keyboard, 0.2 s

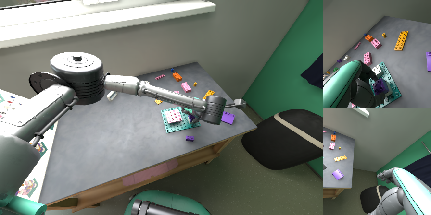R 394 130 144, 0 100 0, 20 0 98, 96, tips 15 -12 123, 21 106 124, 4 106 125, -13 107 122, -28 104 102. L 117 460 303, 0 100 2, 20 2 -98, 15, tips 15 -27 124, 15 -68 125, 7 -45 63, -10 -42 56, -22 -42 51. Base. Head 12 40. Camera 507, -4 79 61, 100 5 0

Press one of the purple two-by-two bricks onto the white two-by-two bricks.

L> f1 x15 thumb 0 -2 -1 index 1 2 -1
